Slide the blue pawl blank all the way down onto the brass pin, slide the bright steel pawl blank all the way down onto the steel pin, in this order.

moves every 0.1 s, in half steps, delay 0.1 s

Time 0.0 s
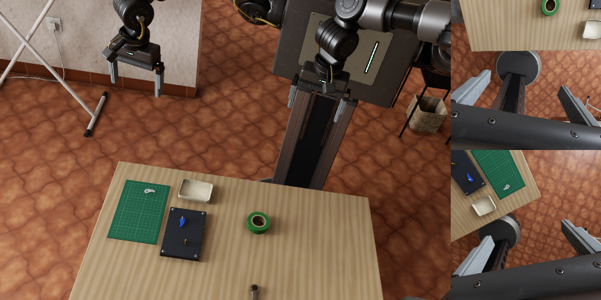C545 R467684480500600500406500534110e473593540 L579687473500600500406500534110e629600439

hold
B500500504
B500500515
B500500531
R504500496 L504500498 B500500547
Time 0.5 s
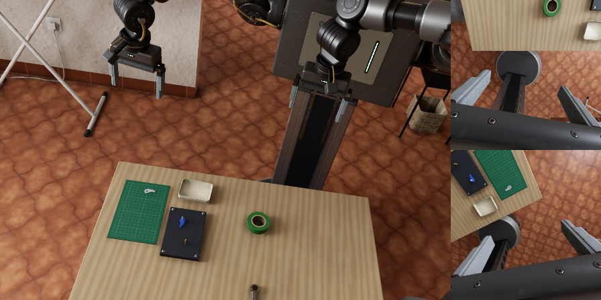C545 R468685477500600500405500531110e473593538 L581687472500600500405500531110e630600439

B500500559
R504498494 B500500569
B500500574
R502498500 B500500577
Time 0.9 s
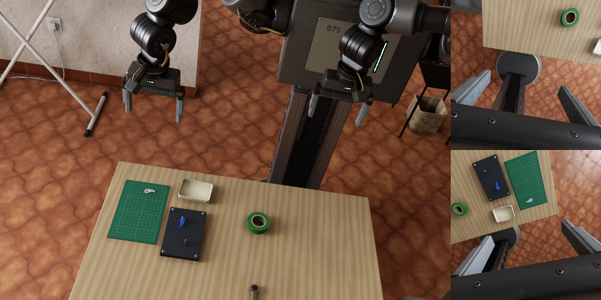C545 R482685453500600500401500515110e476593516 L594687468500600500401500515110e647600444

B500500575
B500500569
B500500561
B500500549
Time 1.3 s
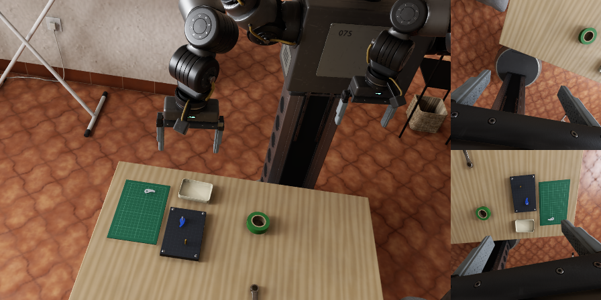C545 R505684428500600500400500494110e485593488 L611687466500600500400500494110e668600454

R498500502 B500500535
B500500519
R494500504
L496500500
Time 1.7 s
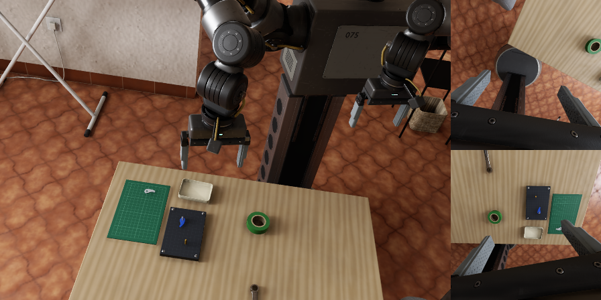C545 R515684419500600500401500485110e492593475 L618687466500600500401500485110e677600460

hold
hold
hold
R502502500500500500460
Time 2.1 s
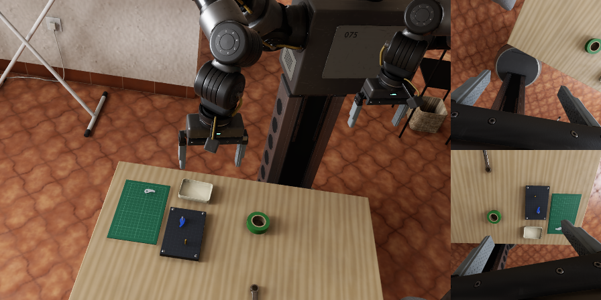C545 R514684420500600500401500485110e492593475 L617687466500600500401500485110e677600460

R496516504498502500460
R489536509496506500460
R481568517490510499460
R474592522486514499460
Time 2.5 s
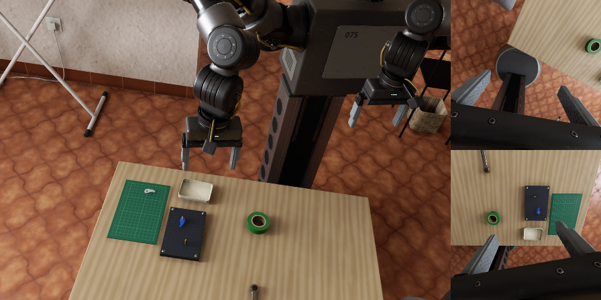C545 R513689421500600498401500488086e490595476 L617687466500600500401500485110e677600460

R470612526484516501460
R470614526484518501462
R468616528484518501500
R470614526484518499500
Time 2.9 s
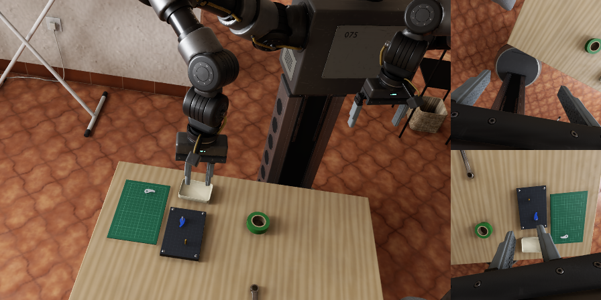C545 R508709425499599489400499498028e479607477 L617687466500600500401500485110e677600460

R470614526484516499500
R470616528484516499500
R472614524486514499500
R476610520488512501500
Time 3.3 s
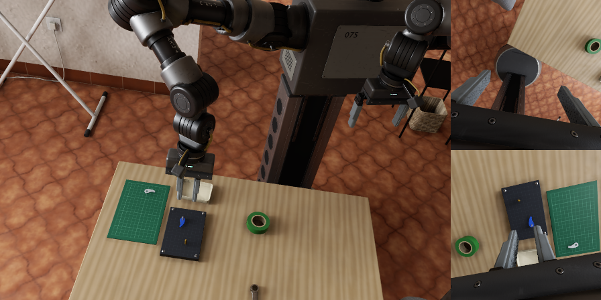C545 R502734431498598478401500510026e467628479 L617687466500600500401500485110e677600460

R485590513492508501500
R493564508
R498532502498502500500
R500512502
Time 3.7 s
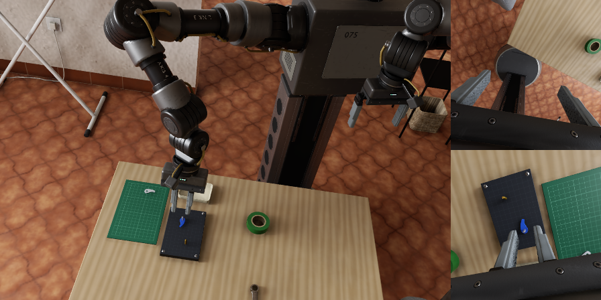C545 R500747433496597475401500514026e465638477 L617687466500600500401500485110e677600460

hold
hold
hold
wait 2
R502498498
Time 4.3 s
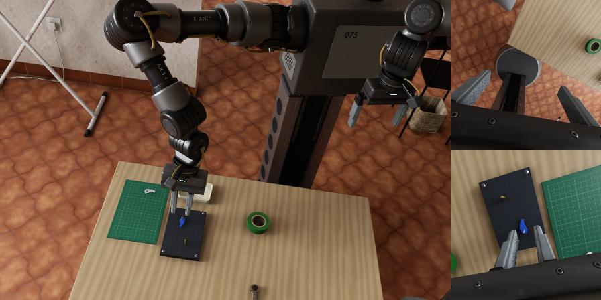C545 R500747433496597475401500514026e465638478 L617687466500600500401500485110e677600460

hold
hold
hold
R502506498
R504512494
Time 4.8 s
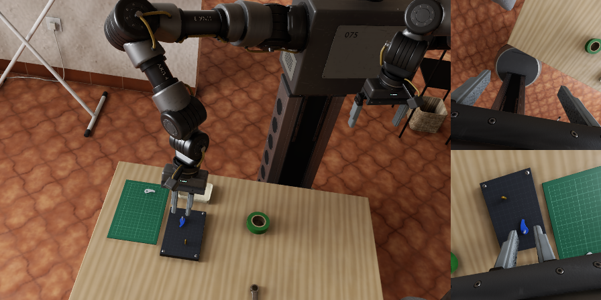C545 R500747433496597475401500514026e465638477 L617687466500600500401500485110e677600460

R507520492500498500500
R507526490
R504528494
R502528498
